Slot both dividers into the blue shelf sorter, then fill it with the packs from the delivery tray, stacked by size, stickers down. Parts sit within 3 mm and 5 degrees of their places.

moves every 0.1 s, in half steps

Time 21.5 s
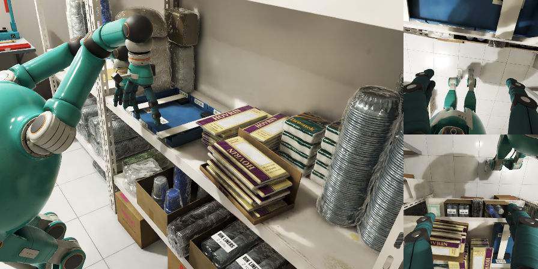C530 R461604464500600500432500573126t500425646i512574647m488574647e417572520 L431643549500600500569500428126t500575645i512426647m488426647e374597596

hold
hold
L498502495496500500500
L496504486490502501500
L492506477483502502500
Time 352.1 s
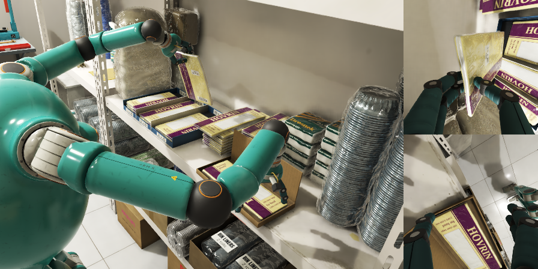C530 R551658432499600500403499477126t500425645i512574647m488574646e508607371 L487596582549557566455582464007t500514646i512487647m488492648e391588563

hold
hold
hold
hold
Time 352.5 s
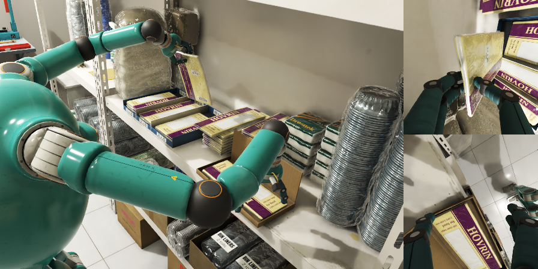C530 R551658432499600500403499477126t500425645i512574647m488574646e508607371 L487596582549557566455582464007t500514646i512487647m488492648e391588563

hold
hold
L503502497501502499500
L506506497
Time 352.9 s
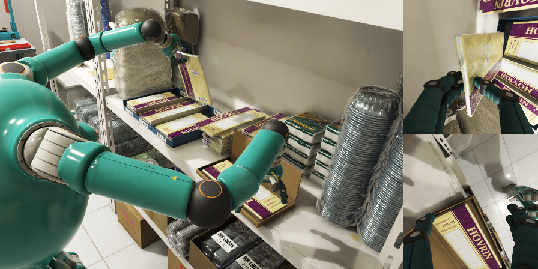C530 R551658432499600500403499477126t500425645i512574646m488574646e508606371 L487597581550556566455582465007t500514646i512487647m488492648e391588563

L513512495500504500500
L517514494500508500500
L520520491501508499500
L522522491500508497500
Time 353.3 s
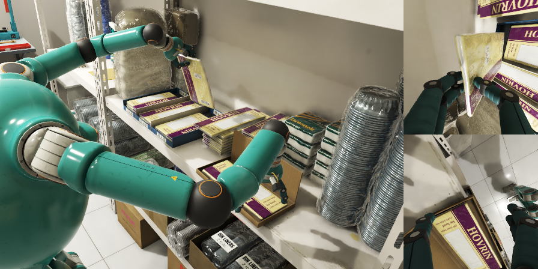C530 R551658432499600500403499477126t500425645i512574647m488574646e508607371 L491600580553556564453582467007t500514646i512487647m488492648e392590563

L522524491499510499500
L521524492500510500500
L515532493501508499500
L510540490500506500500
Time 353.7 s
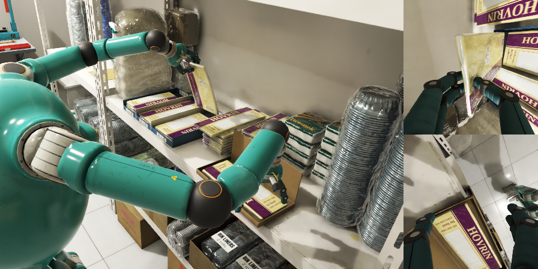C530 R551658432499600500403499477126t500425645i512574647m488574646e508606371 L495606579557556560451582470007t500514646i512487647m488492648e393594562

L495548485
L480552478499502501500e483520509
L460556467499500504500e472520512
L446556455497500506500e469520512
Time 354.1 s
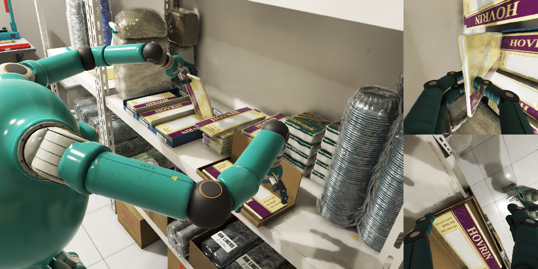C530 R551658432499600500403499476126t500425645i512574647m488574646e508607371 L491617574557558559449581470007t500513646i512487647m488491648e389599564

L442564451496500507500
L444576455495500509500
L449580460495498509500
L454586464496498510500i500507498
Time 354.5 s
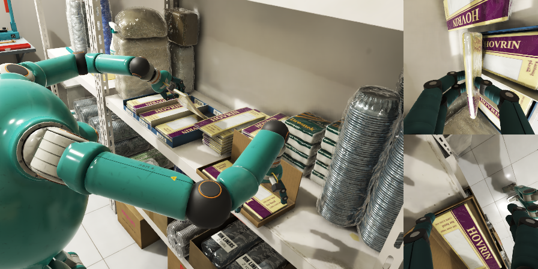C530 R551658431499600500403499476126t500425645i512574647m488574646e508607371 L479631563554562557446577468006t500514646i512488646m488493647e383605566

L461588468497500509500
L471582472496500507500e489534497
L478578479496500507500e496530496
L487572485496500507500e497532494
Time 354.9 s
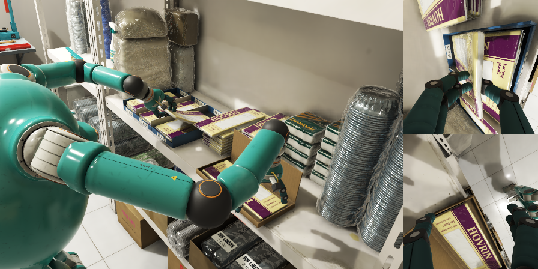C530 R551658432500600500403499477126t500425645i512574646m488574646e508606371 L473649557551566556442574466005t500515647i512489646m488496645e381613566

L490566488496500507500e498532493
L494552492e498524493
L494540494497500503500m500502500e498518496
L496526496
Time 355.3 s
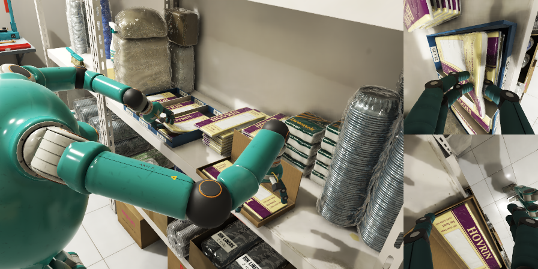C530 R551658432499600500403499477126t500425645i512574646m488574646e508606371 L471661555549568554439571465006t500517647i512490645m488497644e380619564

L499512499
hold
hold
hold
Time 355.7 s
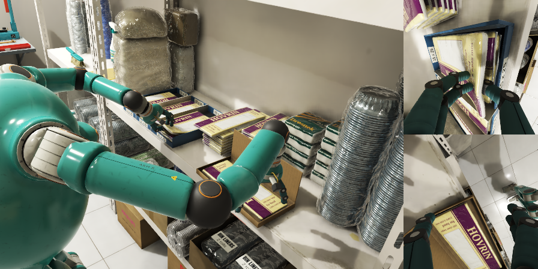C530 R551658432499600500403499476126t500425645i512574646m488574646e508606371 L471663555549569554439571465006t500517648i512490645m488498644e380620564

hold
hold
hold
hold
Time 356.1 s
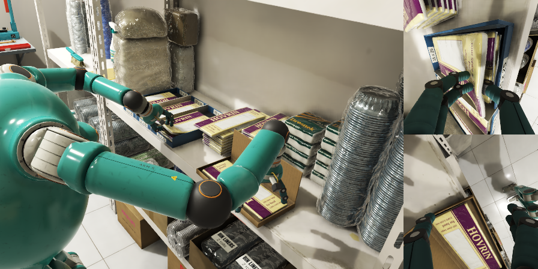C530 R551658432499600500403499477126t500425645i512574646m488574646e508607371 L471663555549569554439571465006t500517648i512490645m488498644e380620564

hold
hold
hold
hold
L500502500
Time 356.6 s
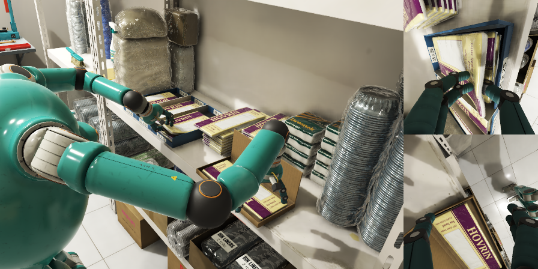C530 R551658432499600500403499476126t500425645i512574646m488574646e508607371 L471663555549569554439571465005t500517648i512490645m488498644e380620564

hold
hold
hold
L500500500
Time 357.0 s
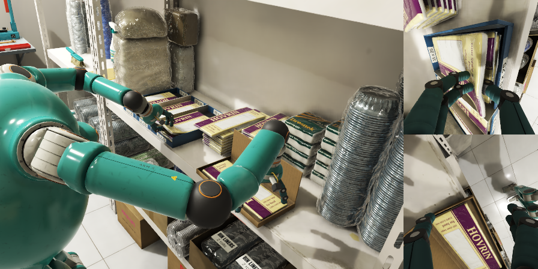C530 R551658432499600500403499477126t500425645i512574646m488574646e508607371 L471663555549569554439571465005t500517648i512490645m488499643e380620564

hold
hold
hold
hold
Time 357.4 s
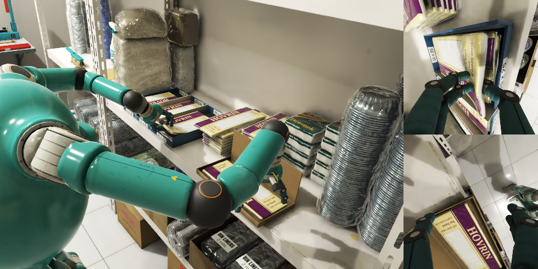C530 R551658432499600500403499477126t500425645i512574647m488574646e508607371 L471663555549569554439571465005t500517648i512490645m488499643e380620564

hold
hold
hold
hold
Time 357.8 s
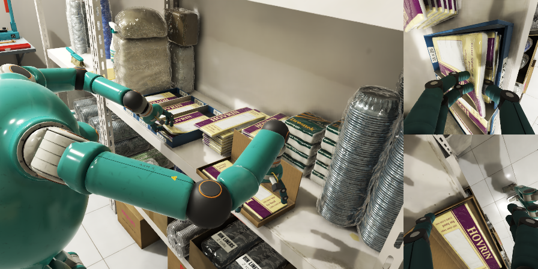C530 R551658432499600500403499476126t500425645i512574646m488574646e508606371 L471663555549569554439571465005t500517648i512490645m488499643e380620564

hold
hold
hold
hold
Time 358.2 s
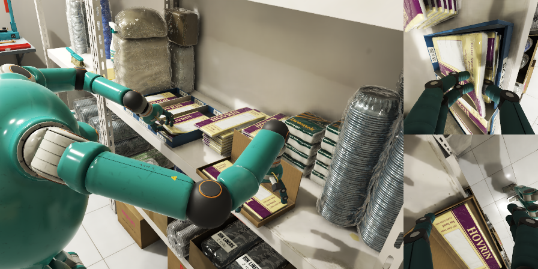C530 R551658432499600500403499477126t500425645i512574646m488574646e508606371 L471663555549569554439571465005t500517648i512490645m488499643e380620564

hold
hold
hold
hold
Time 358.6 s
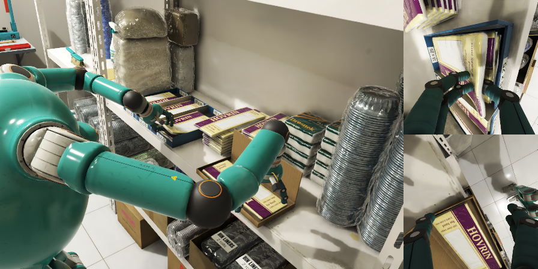C530 R551658432499600500403499477126t500425645i512574646m488574646e508606371 L471663555549569554439571465005t500517648i512490645m488499643e380620564

hold
hold
hold
hold
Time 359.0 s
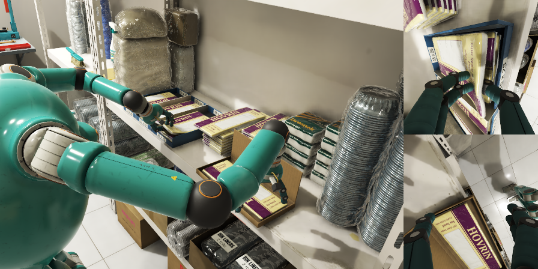C530 R551658432499600500403499477126t500425645i512574647m488574646e508606371 L471663555549569554439571465005t500517648i512490645m488499643e380620564

hold
hold
hold
hold
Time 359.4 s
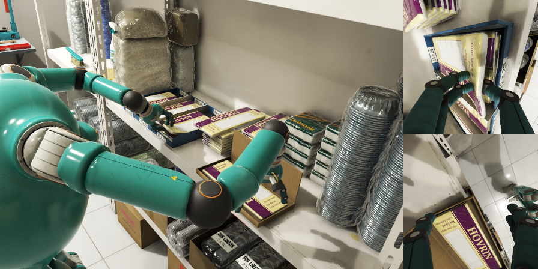C530 R551658432499600500403499477126t500425645i512574647m488574646e508606371 L471663555549569554439571465005t500517648i512490645m488498643e380620564

hold
hold
hold
hold
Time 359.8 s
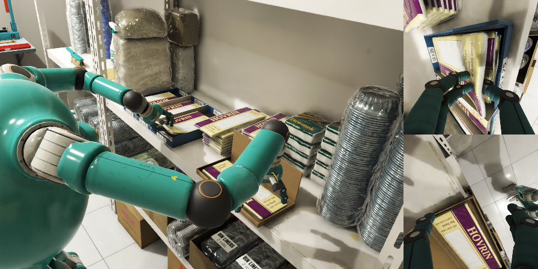C530 R551658432499600500403499477126t500425645i512574646m488574646e508606371 L471663555549569554439571465005t500517648i512490645m488498644e380620564

hold
hold
hold
hold
